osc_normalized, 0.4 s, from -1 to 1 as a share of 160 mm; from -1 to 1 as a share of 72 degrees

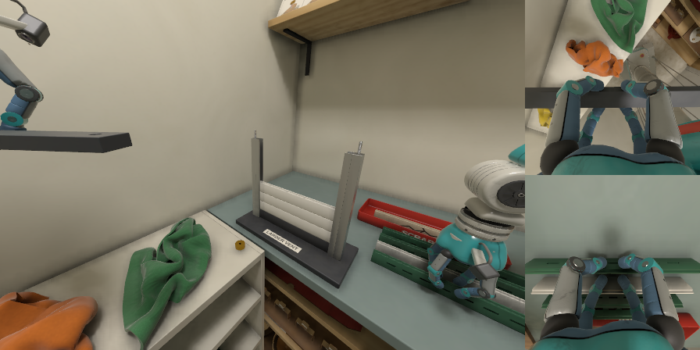R 337 -437 35, 1 0 -100, 99 -14 1, 27, tips 0 -20 123, 20 0 123, 0 20 123, -20 0 123. L 383 217 338, 1 -1 -100, 44 -90 1, 36, tips 0 25 122, 25 0 122, 0 -25 122, -24 0 122. Base. Head -12 21. Camera 167 -19 361, 91 -19 -36, -20 -98 0

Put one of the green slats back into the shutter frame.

[-0.001, 0.002, -0.046, 0.000, 0.000, 0.000, 0.81, 0.000, 0.032, 0.000, -0.033, 0.000, 0.001, 0.000, -0.033, 0.001, 0.025, 0.000, 0.000, 0.000, 0.000, 0.000, 0.000, 0.000, 0.000, 0.66, 0.000, 0.000, 0.000, 0.000, 0.000, 0.000, 0.000, 0.000, 0.000, 0.000, 0.000, 0.000, 0.000, 0.000, 0.000, 0.000, 0.000]
